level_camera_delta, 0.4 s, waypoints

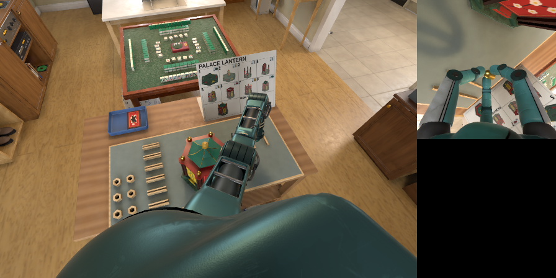R 140 729 475, -29 92 27, -51 -38 77, 13, tips 0 -12 152, 14 8 153, -14 8 153. Base. Head -37 57. Camera 834, 0 84 54, 100 0 0

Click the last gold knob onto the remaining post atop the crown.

R514497494496561527487t500505497i486497494m515494493 B500500500
